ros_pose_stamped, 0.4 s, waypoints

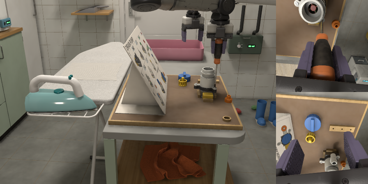R 560 -260 217, 0 0 -100, -52 -85 0, 70. L 309 -122 231, -1 0 -100, -76 -65 1, 29. Base. Camera -378 854 523, 72 -59 -38, -64 -77 -1
right_pose: {position: {x: 0.5600, y: -0.2596, z: 0.2174}, orientation: {x: -0.962, y: 0.272, z: -0.001, w: 0.001}}
right_gripper: {position: 0.0699}
left_pose: {position: {x: 0.3089, y: -0.1220, z: 0.2308}, orientation: {x: 0.909, y: -0.418, z: -0.003, w: 0.002}}
left_gripper: {position: 0.0288}
base: {forward: 0.0000, left: 0.0000, turn_left: 0.000}

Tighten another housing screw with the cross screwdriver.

right_pose: {position: {x: 0.5601, y: -0.2594, z: 0.2174}, orientation: {x: -0.962, y: 0.272, z: -0.001, w: 0.001}}
left_pose: {position: {x: 0.3100, y: -0.1220, z: 0.2297}, orientation: {x: 0.609, y: -0.793, z: -0.002, w: 0.001}}
left_gripper: {position: 0.0002}
